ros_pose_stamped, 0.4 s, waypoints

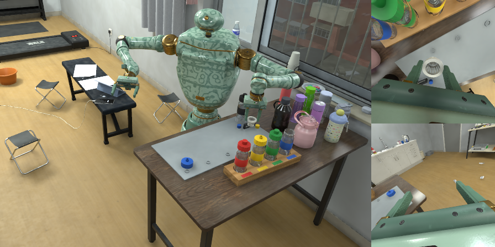R 558 -311 976, 92 25 -30, 26 -97 -1, 110. L 440 377 948, 1 0 -100, 27 -96 0, 50. Base. Camera 1961 555 1840, -79 -28 -54, -37 93 6
right_pose: {position: {x: 0.5580, y: -0.3106, z: 0.9757}, orientation: {x: -0.798, y: -0.103, z: -0.588, w: 0.082}}
right_gripper: {position: 0.1100}
left_pose: {position: {x: 0.4401, y: 0.3770, z: 0.9476}, orientation: {x: 0.990, y: 0.138, z: 0.004, w: 0.001}}
left_gripper: {position: 0.0496}
base: {forward: 0.0000, left: 0.0000, turn_left: 0.000}

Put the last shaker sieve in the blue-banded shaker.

right_pose: {position: {x: 0.5581, y: -0.3106, z: 0.9756}, orientation: {x: -0.798, y: -0.102, z: -0.588, w: 0.081}}
left_pose: {position: {x: 0.4341, y: 0.4759, z: 0.9847}, orientation: {x: 0.990, y: 0.138, z: 0.003, w: 0.001}}
left_gripper: {position: 0.0399}
base: {forward: -0.0001, left: 0.0002, turn_left: 0.000}
